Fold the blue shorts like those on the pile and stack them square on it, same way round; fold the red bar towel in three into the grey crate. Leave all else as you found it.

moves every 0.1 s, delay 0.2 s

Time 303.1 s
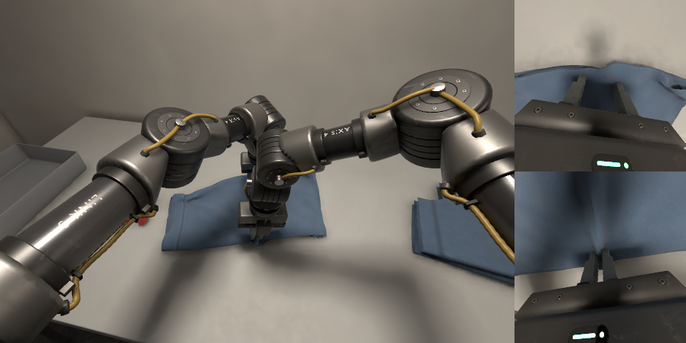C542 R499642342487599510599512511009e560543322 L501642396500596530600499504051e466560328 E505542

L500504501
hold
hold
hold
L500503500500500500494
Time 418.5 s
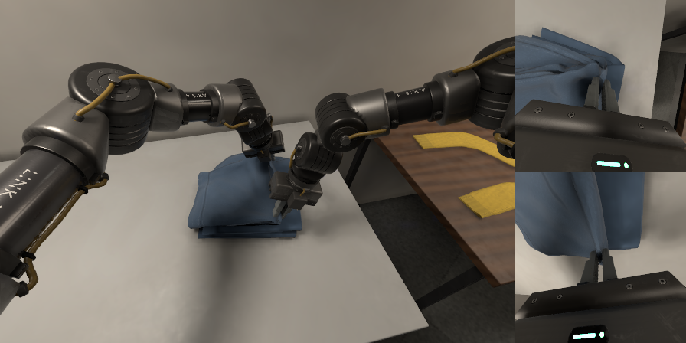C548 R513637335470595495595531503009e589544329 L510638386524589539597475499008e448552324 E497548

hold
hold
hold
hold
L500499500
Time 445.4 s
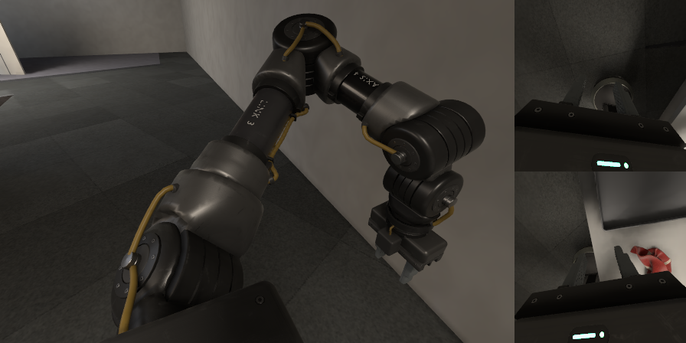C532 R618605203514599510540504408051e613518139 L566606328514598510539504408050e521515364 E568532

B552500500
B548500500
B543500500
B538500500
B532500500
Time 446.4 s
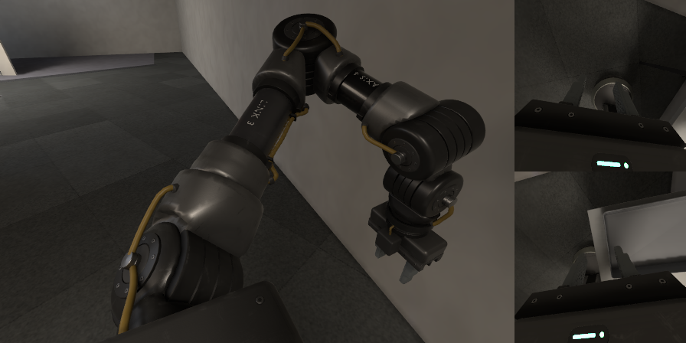C532 R618606203514599510540504408051e610518138 L566606328514598510539504408050e519515363 E568532

B501500497
B500500490
B500500483
B500500476
R500501498 L501500499 B500500470
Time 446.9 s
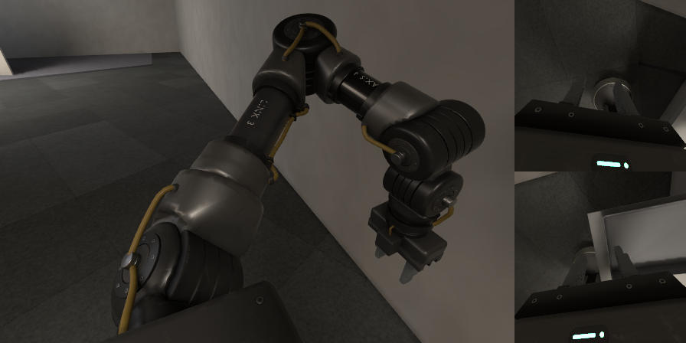C532 R618605203514598510540504408051e611518138 L566605328515598510539504408050e519515363 E568532

L501500499 B500500463
B500500458
B500500452
B500500446
B500500441
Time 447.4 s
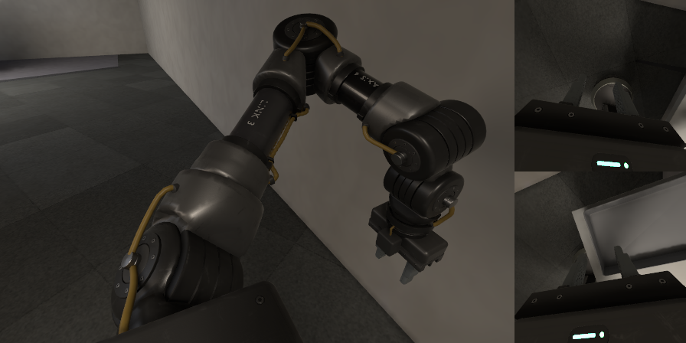C532 R618605203514598510540504408051e609518136 L567605328515598510539504408050e522515362 E568532

R500500499 B500500436
B500500432
L500499499 B500500428
B500500424
B500500421
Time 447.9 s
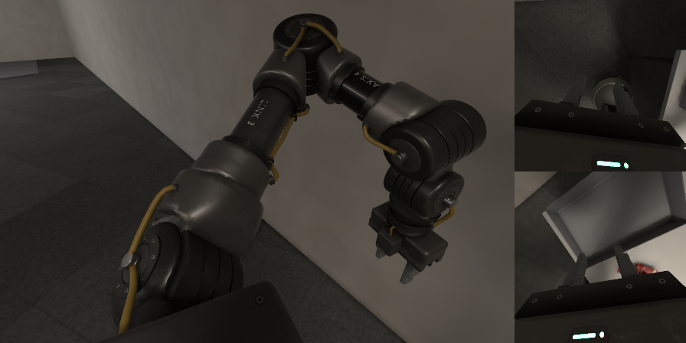C532 R618606203514599510540504408051e608518135 L567605328514598510539504408050e523514362 E568532

R500500499 L500500499 B500500419
B500500416
B500500414
B500500412
B500500412
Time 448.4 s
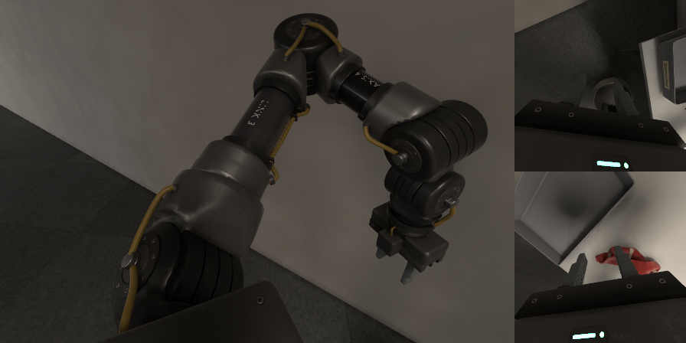C532 R618606203514599510540504408051e607518134 L567605327514598510539504408050e524514362 E568532

B500500412
B500500413
B500500414
B500500416
R499499500 B500500416
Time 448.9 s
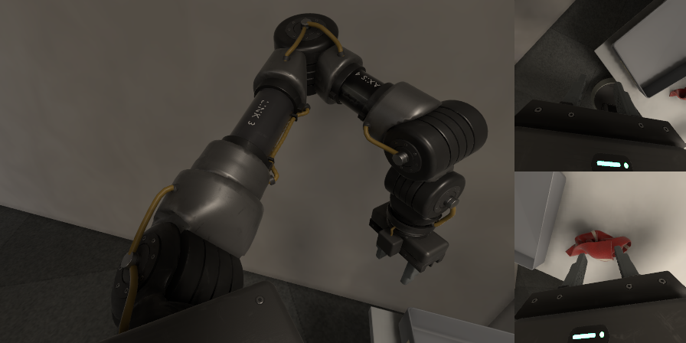C532 R618606203514598510540504408051e607518134 L567605327514598510539504408050e523514362 E568532

B500500419
B500500422
B500500426
B500500430
B500500433
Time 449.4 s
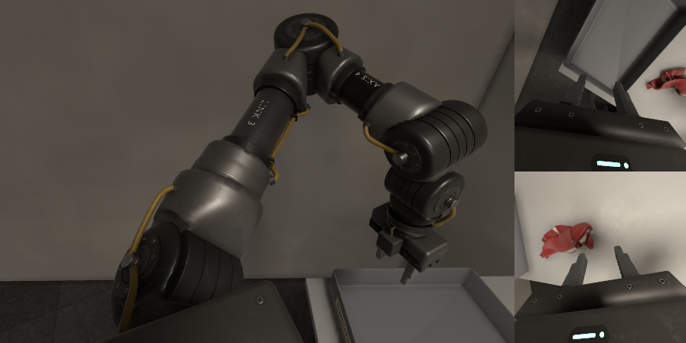C532 R618605203514598510540504408051e608518135 L567605328514598510539504408050e523514362 E568532

B500500438
B500500443
R500500501 B500500450
L499500501 B500500455
B500500461
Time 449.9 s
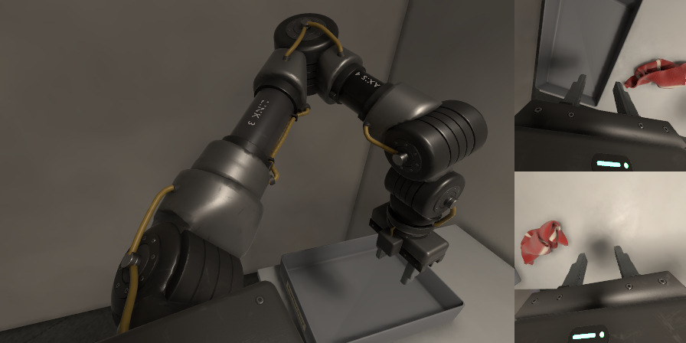C532 R618605203514598510540504408051e609518136 L567605328514598510539504408050e522514362 E568532

B500500467
B500500474
B500500480
L499500501 B500500487
R500500502 B500500493
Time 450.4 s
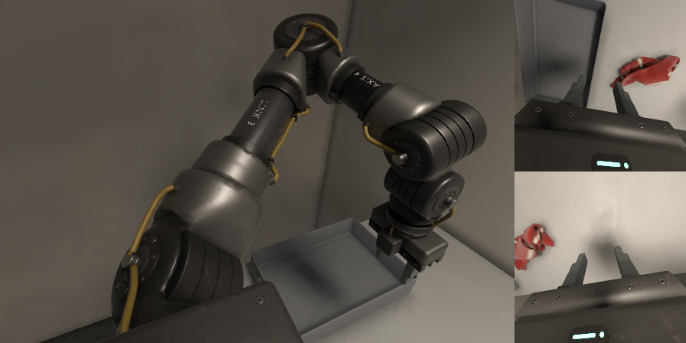C532 R618605203514598510540504408051e610518138 L567605328514598510539504408050e520515363 E568532

hold
hold
hold
hold
hold
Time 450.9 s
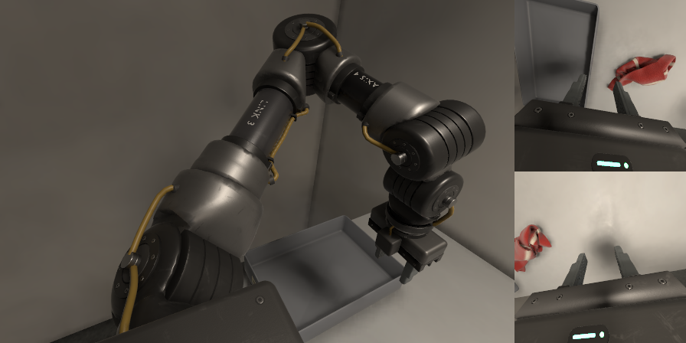C532 R618606203514598510540504408051e610518138 L566606328515598510539504408050e519515363 E568532

E490503
E466510
E433520
E399531
E373539
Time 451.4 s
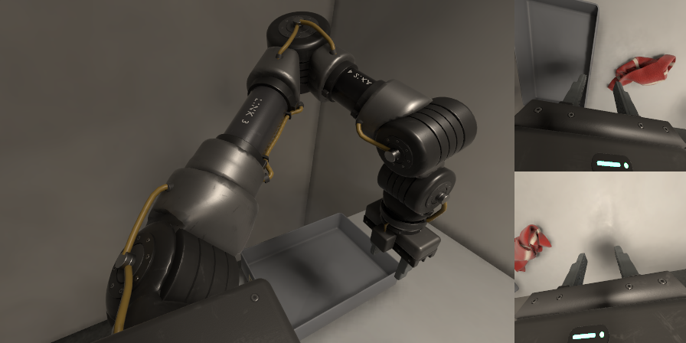C533 R619605212513598511546504411051e616518146 L559605332514598511546504411050e509514364 E564533

E359543
E358542
E371538
E397531
E433520
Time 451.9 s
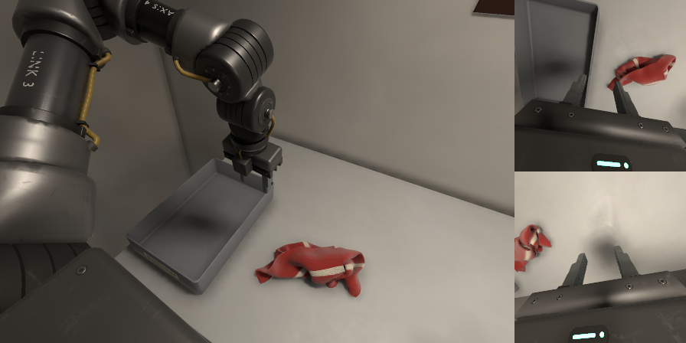C544 R607601283505598517588504452051e641514227 L490601349505598517588504452050e430510347 E530544

hold
hold
hold
hold
hold
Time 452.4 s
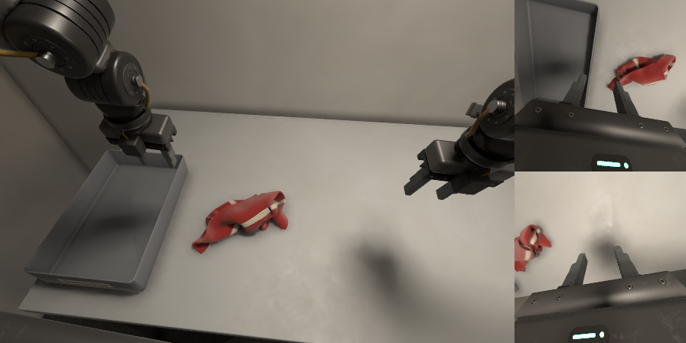C550 R580599319498598517599504488051e632512280 L447599338499598518599504487050e392508315 E508550

hold
R496500502499499501500 L500501498500497500500
R491501504499498503497 L501502496500494499500
R483503508498497506500 L502505492499489498500
R477504512496496508500 L503507490498485497497
R474505513495495509497 L504508488498482496500
R472505514496495510500 L504509488498481496500
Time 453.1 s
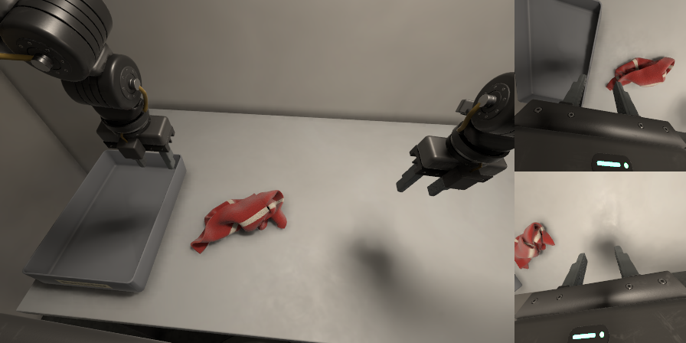C550 R576599321494599516599508490050e631513282 L447600336498599517600502496050e392508315 E508550

R472506513496495510500 L504510487498481497500
R473507513496495510497 L505510487498481497500
R474507513497495510500e493511513 L505510487498481497500e507502505
R474507513497495510500 L505511488498481497500e507502505
R474508512497495510500 L505511488498481497500
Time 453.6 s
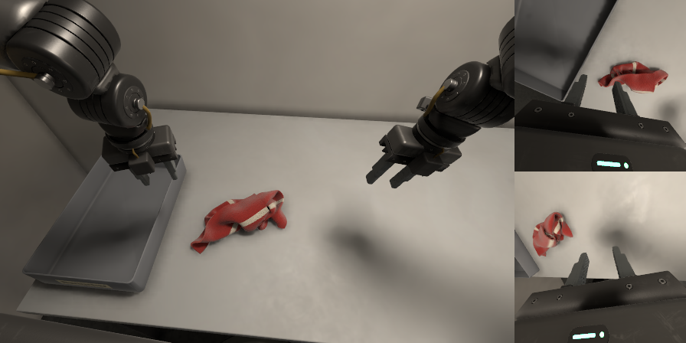C550 R561602329475597505597525498044e627520291 L449605329500599513595496532047e395511318 E508550

R474508511497495510497 L505512488498480497500
R475508511498496510500 L506512489498480498500
R476509511498496509500 L506513489498480498500
R478509511498495509500 L506512489498481498500
R477509510498495509500 L505513489498481498500
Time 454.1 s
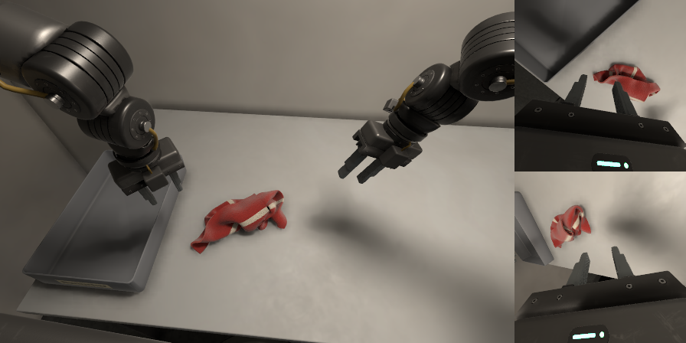C550 R548607335459591497591541505041e623528298 L452611323500599510578494562047e399513321 E508550

R478509509498496509500 L505513490498481498500
R478510509498496509500 L506514490498480498500e513507508
R478511510498496510500 L507515490498480499500
R479512509498496510500 L507516490498480499500
R480514508499496509500 L507516490498481499500
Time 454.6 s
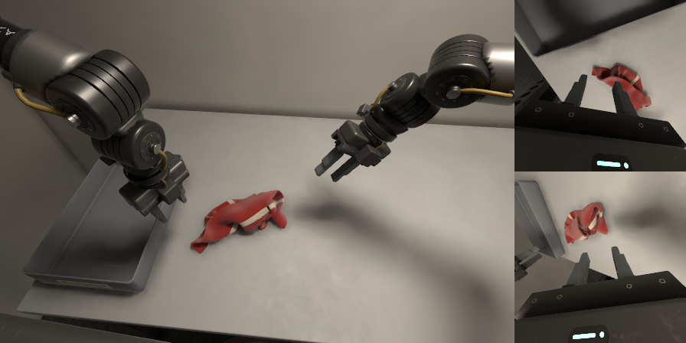C550 R537612340446583490583555510041e618537304 L455618318500600507552494585047e405517326 E508550

R480514509499496509500 L507516490498481499500
R479514508499496509500 L507517490498480499500
R480515508499496508500 L508518490498480499500
R481515508499496508500 L508518491498481499500
R482516507499496508500 L508519492498481500500e517514508
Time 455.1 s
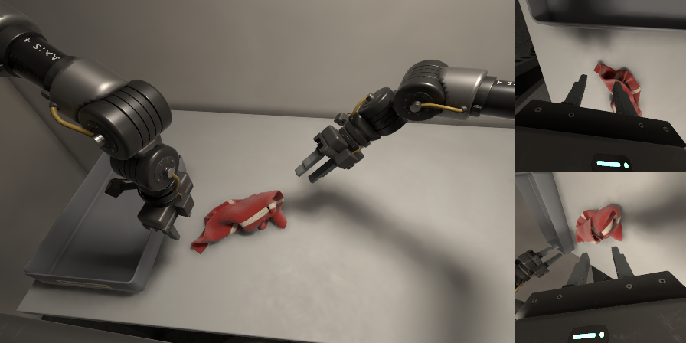C550 R526619344434573483572568514041e611548309 L459626313500600503519497598047e412525331 E508550

R483516506500497508500 L508519492498481500500
R485515506500497508500 L508517492499482500500
R488511505500498506500 L506513493499486500500
R492507503500499504500 L503509496499491500500
R496504501
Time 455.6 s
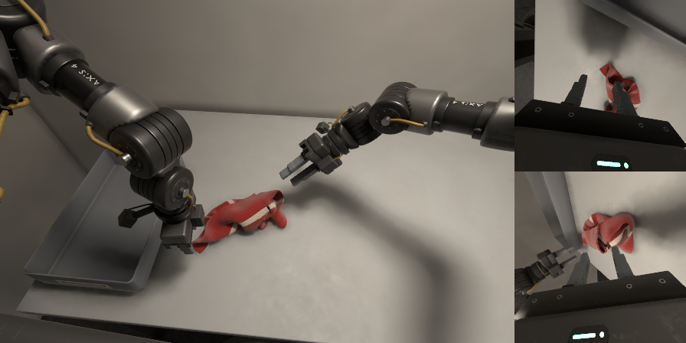C550 R517626347426563477561577517041e604558312 L463635309500600501486499599047e420532335 E508550

hold
hold
L501500500
hold
R500499500499500500500 L501500499501500500497
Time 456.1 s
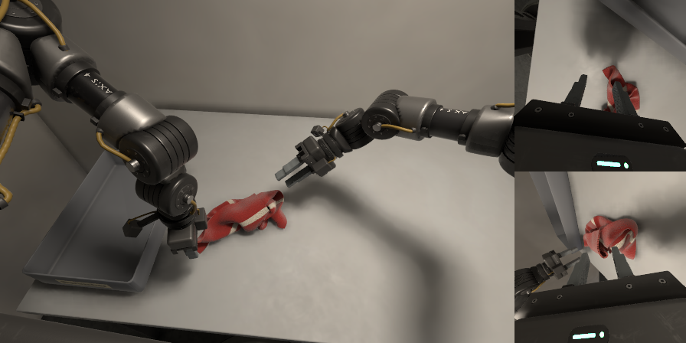C550 R516628348425562477559579518041e604559313 L463637308500600500481500598047e420533335 E508550

R499499500496502501500 L501500499
R496499500492504501497 L502501498503500500500
R494501501487506502500 L503503498505500501500
R492501501484507502496 L504505497506500501500
R491502500484507502500 L505506498506500501500
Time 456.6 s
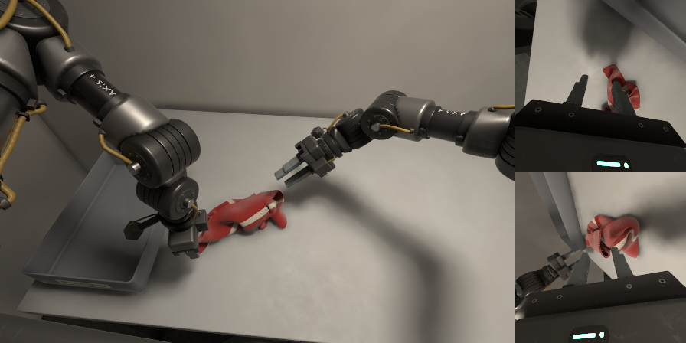C550 R515627348423559475559580509038e603560313 L464637308500600503481497598044e423533335 E508550

R490502500485506502500 L505507498505500501497
R489504500487505502500 L504508498504500501500
R488505500490504501496 L503509498504500500500
R488505500493503501500 L501510499503500500500
R487506499495502500500 L501511499502500500500
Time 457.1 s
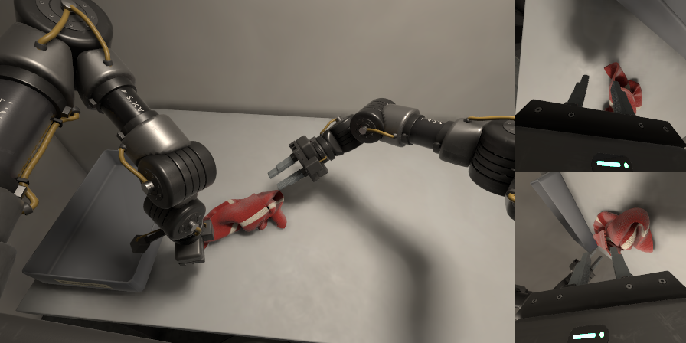C550 R509629348418549470555581480032e597569314 L466642307498599512481487597041e436537337 E508550

R487507499497501500500 L500512499
R486509497 L500513500
R486511494 L500514501
R487510494 L500513501
R491507495 L500510500
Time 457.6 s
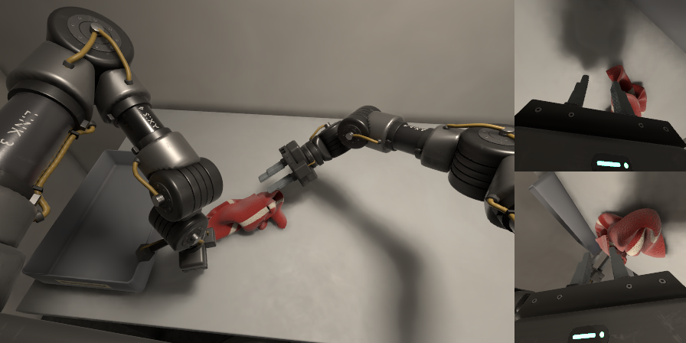C550 R502633347417547468555580475032e592573315 L466648307498599514481486597041e439544338 E508550

R494504496 L500506500
hold
hold
hold
hold
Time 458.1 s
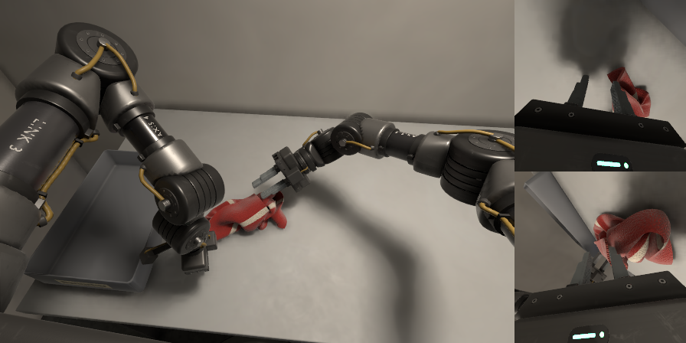C550 R500635345417547469555580475032e591575314 L466651307498599514481486597041e438548338 E508550

hold
L501500500
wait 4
R499501500 L498500500
R499503500 L497501501
R497505499 L494502502
R495506498 L493503503500500501500
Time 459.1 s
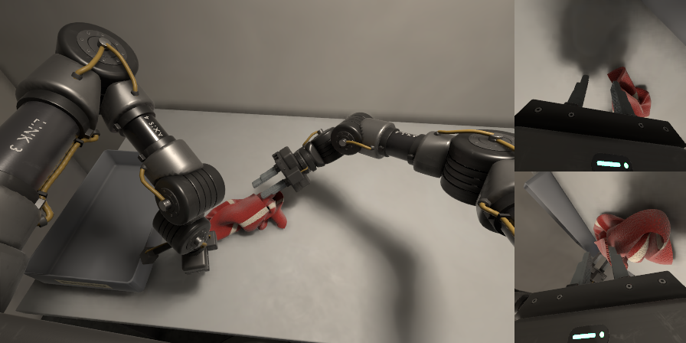C550 R500636345417547469555580475032e590575314 L466651307498599514481486597041e437548338 E508550

R493506498 L494503503
R493506498 L496503504
R493506497 L498502505e487508500
R492506497 L499501506e485510501
R491504497 L499501506e488507500
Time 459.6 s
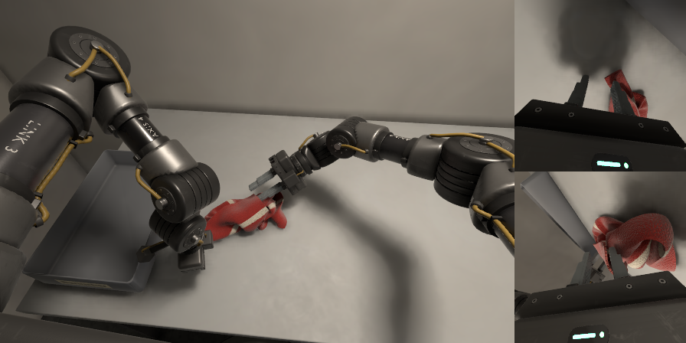C550 R497639345417547469555580475032e588578314 L464652309497599514481486597041e433550338 E508550

R492503497 L499501505e494501501
R494503497 L499500504
R496502498 L500500503
hold
R499500499
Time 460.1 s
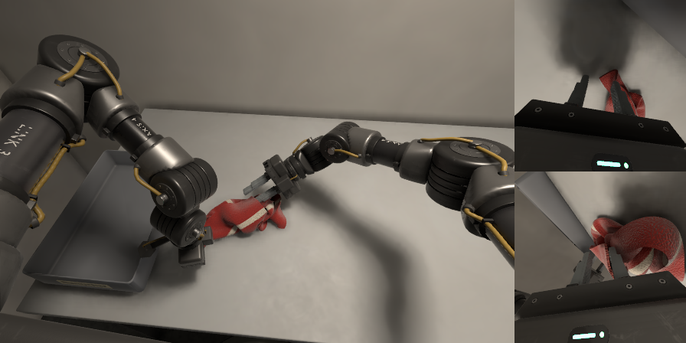C550 R493641343417547469555580475032e586579315 L463653311497599514481486597041e429551338 E508550

hold
hold
hold
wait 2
R500501500500500500494 L500500500501500500500
R500501499500500500489
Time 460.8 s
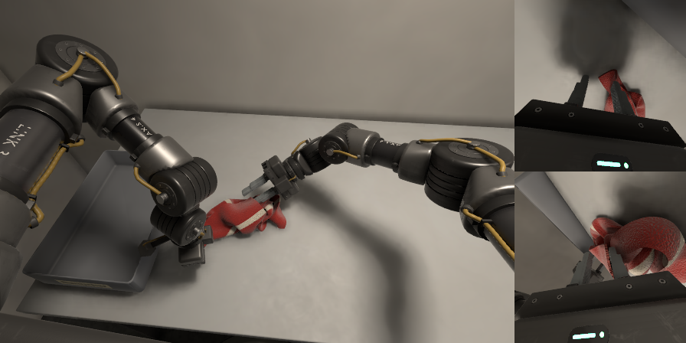C550 R493641343417547469555580475032e586579314 L463653311497599514481486597041e429551338 E508550

R500502499 L500500501502500500500
R500501499500500500495 L500500502502500500500
R500502499 L500500501502500500500
R499502499500500500494 L500500501502500501500
R500502499 L500500501502500501500
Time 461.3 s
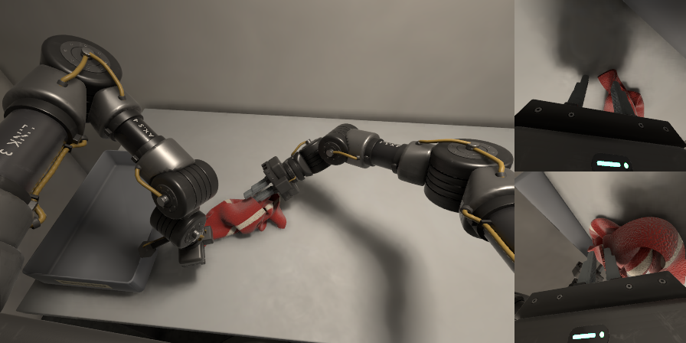C550 R493642343417547469555580475016e586580314 L463653312497599517481483597041e431552338 E508550

R500501499 L500500501502500500500
R500501499 L500501501502500500500
R499502499500500500490 L499501501502500500500
L500500501502500500500
R500502499 L500500500502500500500
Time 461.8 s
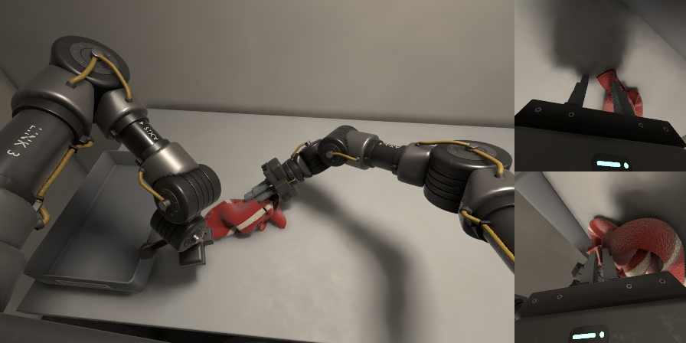C550 R493643342417547469555580475004e586580314 L463653312496598520482480596041e433552338 E508550

L500500500
hold
hold
hold
hold
hold
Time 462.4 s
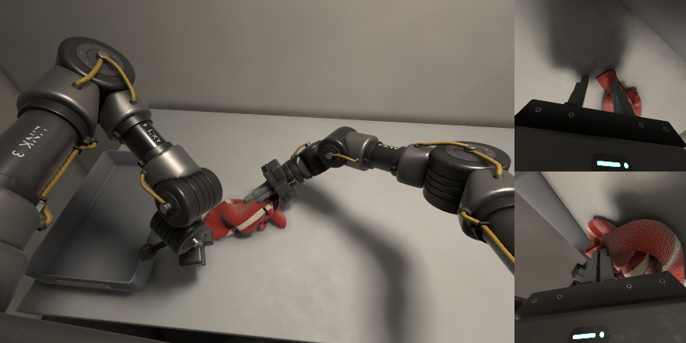C550 R493643342417547469555580475003e586581314 L463653313496597522481478596041e435552338 E508550

L500501500
L500502500
L500503500
L500503501
L500503501
L500502501501500500494
L500502502
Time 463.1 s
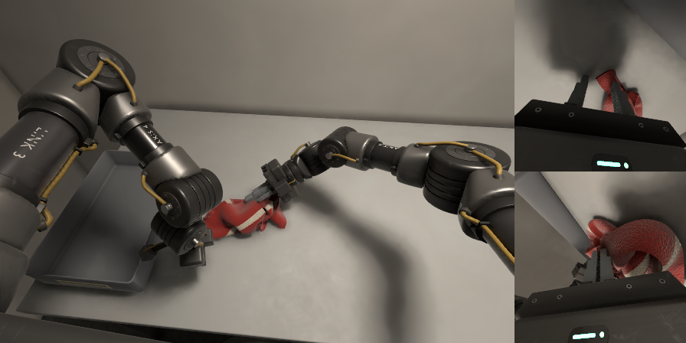C550 R493643342417547469555580475003e586581314 L463654313496597522482478596042e434553338 E508550

L499502503500500500489
L499502504
L499501503500500500492
L500501503
L500501502500500500496
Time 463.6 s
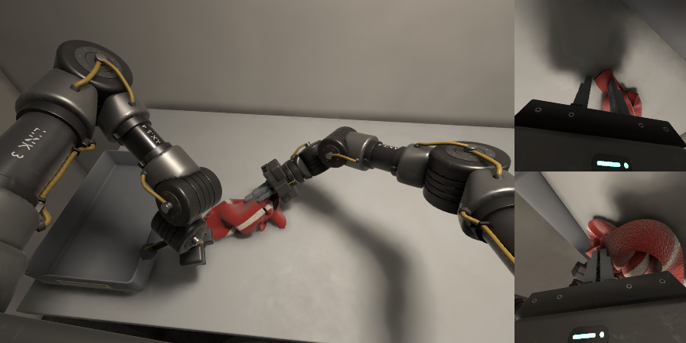C550 R493643342417547469555580475003e586581314 L463655314496597522482478596024e433553338 E508550

L499501502
L499501502500500500495
L499501503
L499502503500500500495
hold
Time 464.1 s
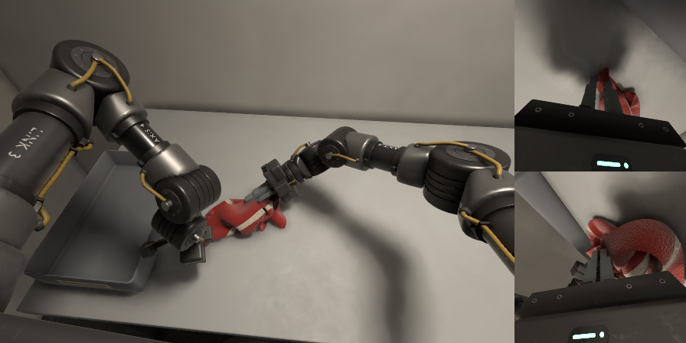C550 R493643342417547469555580475003e586581314 L463655315496597523482477596014e432553338 E508550

L499502502500500500497
L499502503
L500502503
L500501503
hold
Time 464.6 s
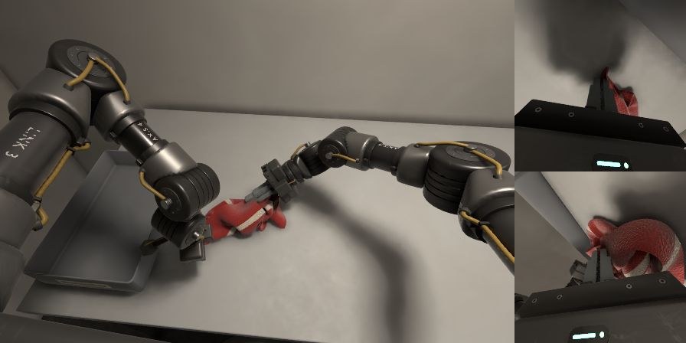C550 R493643342417547469555580475003e586581314 L462655316496597523482477595004e431553338 E508550

L499502502
hold
hold
hold
hold
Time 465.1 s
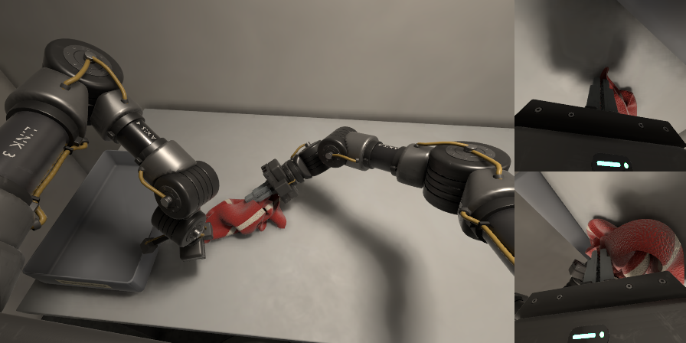C550 R493643342417547469555580475003e586581314 L462654317496597523482477596004e430553338 E508550

R501496501501500500500 L500497500499502501500
R503492501502500499500 L499491500498505501500
R507486502503500499500 L500481500496511500500
R509482502504500498500 L499473500495515500500
R510479501505501499500 L500471500496518501500
R510479501505501499500e519483499 L500473500497519501500
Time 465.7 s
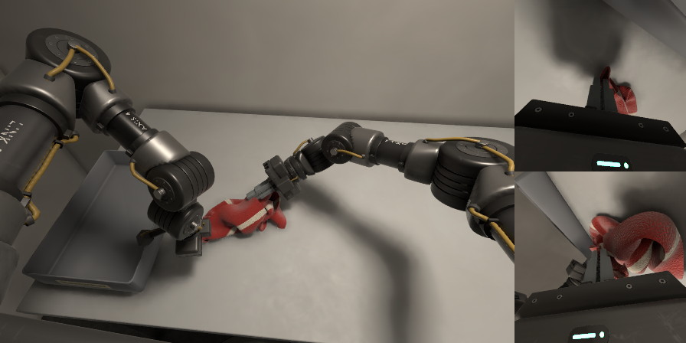C550 R495638342418549471556580478003e590577314 L462648317498598519495481598003e424546337 E508550

R511482500505500500500 L502475502498519501500
R510483500505499500500 L502478503499519501500
R510485500505500500500 L502480504499519501500
R509485500505499500500 L502481505500519501500
R510486500505499500500 L502482506500519501500
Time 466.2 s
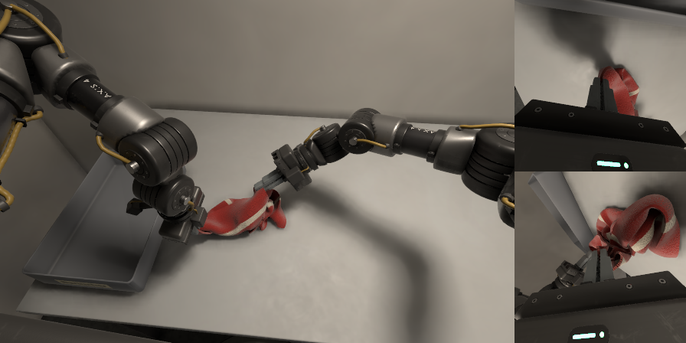C550 R500629343418553476557581485003e599570313 L463635318502599515528485595003e417535334 E508550

R510486500505499501500 L503483507500520501500e487485494
R511488500505499501500 L503484508500520501500e488486494
R510488499506499501500 L504485508501520500500e489488494
R510487500506499500500 L504485508501519500500
R510487499506499500500 L503485508501519501500
